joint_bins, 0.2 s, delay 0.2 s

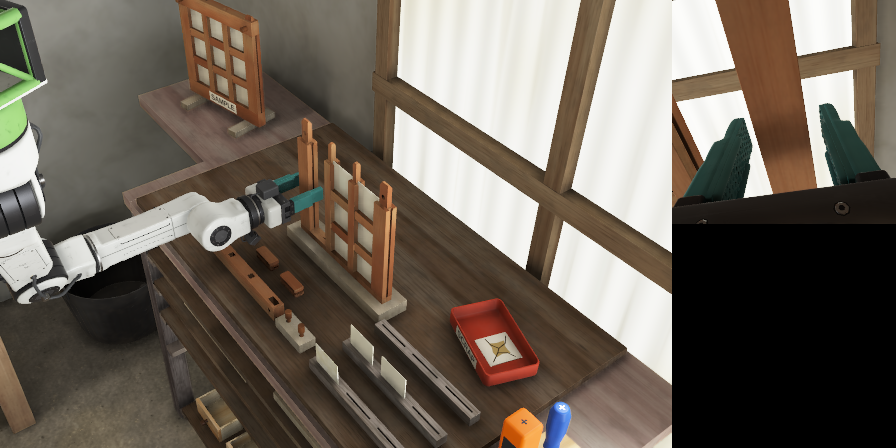R joints -65 32 89 89 -35 0 3, 936 -100 1002, 91 -40 0, 40 91 0, 56. Torso joints 546. Base. Camera -140 -813 1980, 66 39 -64, 51 -86 0

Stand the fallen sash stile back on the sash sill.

135 122 101 152 132 69 130 153 128 128 128 128
